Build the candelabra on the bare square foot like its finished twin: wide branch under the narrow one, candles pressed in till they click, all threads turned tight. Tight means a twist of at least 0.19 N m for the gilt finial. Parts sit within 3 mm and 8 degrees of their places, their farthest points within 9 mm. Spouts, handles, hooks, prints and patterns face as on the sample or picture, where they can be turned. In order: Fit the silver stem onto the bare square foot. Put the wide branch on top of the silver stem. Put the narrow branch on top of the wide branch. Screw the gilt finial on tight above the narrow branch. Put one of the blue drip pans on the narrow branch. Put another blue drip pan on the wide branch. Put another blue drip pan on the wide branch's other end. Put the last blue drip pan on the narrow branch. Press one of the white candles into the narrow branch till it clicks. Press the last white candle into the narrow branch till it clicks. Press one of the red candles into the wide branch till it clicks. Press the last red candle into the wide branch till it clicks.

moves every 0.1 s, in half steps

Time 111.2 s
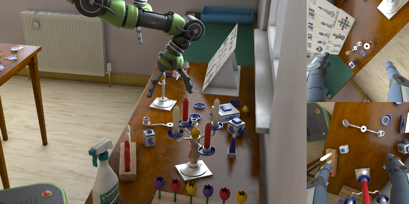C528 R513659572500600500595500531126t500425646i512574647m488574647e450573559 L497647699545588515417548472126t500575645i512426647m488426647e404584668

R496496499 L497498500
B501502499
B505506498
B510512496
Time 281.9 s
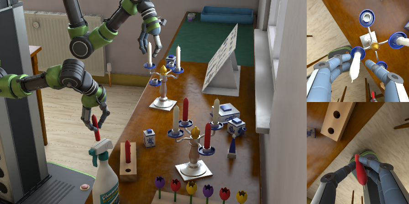C528 R448688560500600500421501439003t500490644i512511646m488509646e354653575 L494651649495600505567507426035t500526645i512474647m488474646e421652670

L495452503498500499500i500501500
L498446506495498493500t500499500i500502500m500501500
L500440503490498487500t500496500i500505500m500504500
L499428489483502480500t500497499i500502499m500503499
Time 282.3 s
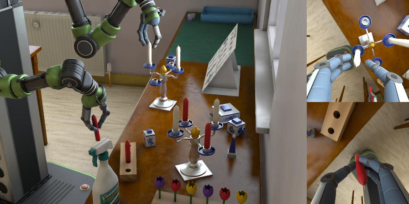C528 R448688560500600500421501439003t500490644i512511646m488509646e354653575 L494641649501600501568501426031t500524646i512476647m488476647e426651670

L497420469477508478500t500490497i500507498m500508498
L494428435475518480500t500498499i500502499m500502499
L493444406477526486500t500492498i500507499m500506499
L489468385482530493500t500502502i500500501m500500501
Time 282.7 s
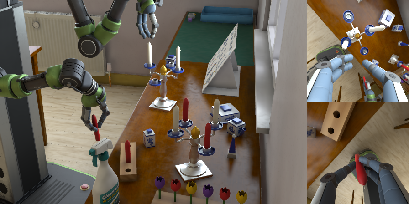C528 R448688560500600500421501439003t500490644i512511646m488509646e354653575 L494630639511599488560484421022t500519644i512480645m488481645e431650668

L490486377486530501500t500496500i500503500m500503500
L488500373489528507500t500504502i500498501m500498501
L488508373491528511500
L488516373494526516500
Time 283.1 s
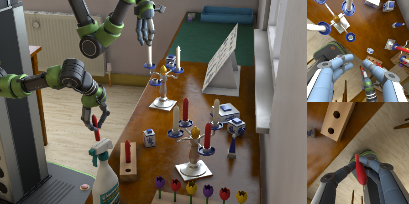C528 R448688560500600500421501439003t500490644i512511646m488509646e354653575 L492629613504598479543480412023t500520646i512481646m488481646e434648661

L489524376498526522500
L489534379499524526500
L489542382501524527500
L487552385499520520500
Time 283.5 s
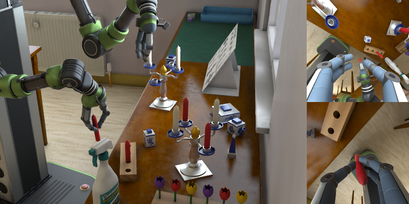C528 R448688560500600500421501439003t500490644i512511646m488509646e354653575 L489635591485597481532487406024t500521646i512480646m488480646e439644652

L483558387497514510500
L479562391497512500500
L476564391499512492500
L477566393502514486500
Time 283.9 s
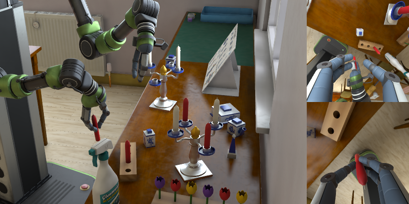C528 R448688560501600500421501439003t500490644i512511646m488509646e353653575 L486647571483597482524486404024t500521646i512480646m488480646e437643646

L477568393505514481500
L477568393511518478500
L477568393512520476500
L477568393514524477500
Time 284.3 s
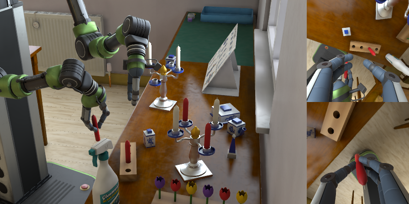C528 R448688560500600500421501439003t500490644i512511646m488509646e354653575 L482659552494599490511491401024t500521646i512480646m488480646e435641638

L479566394513524482500
L481562401512526486500
L482556412509524492500
L487544432508520496500
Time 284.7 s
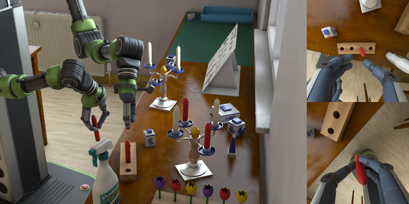C528 R448688560501600500421501439003t500490644i512511646m488509646e354653575 L478670534500600498495498400024t500521646i512480646m488480646e435635626

L490534453506514499500
L495518475503508500500
hold
hold
